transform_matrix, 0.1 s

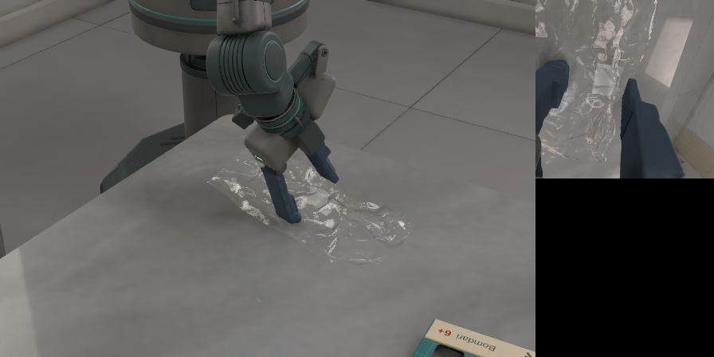R 573 57 496, -26 48 -84, -41 73 55, 66. Camera 1603 -235 1127, -84 17 -51, 20 98 0
matrix: -0.877 -0.407 -0.256 0.573 -0.481 0.732 0.483 0.057 -0.009 0.547 -0.837 0.496; gripper: 0.066

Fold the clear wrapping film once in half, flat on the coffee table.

matrix: -0.876 -0.405 -0.263 0.568 -0.483 0.727 0.489 0.058 -0.006 0.555 -0.832 0.494
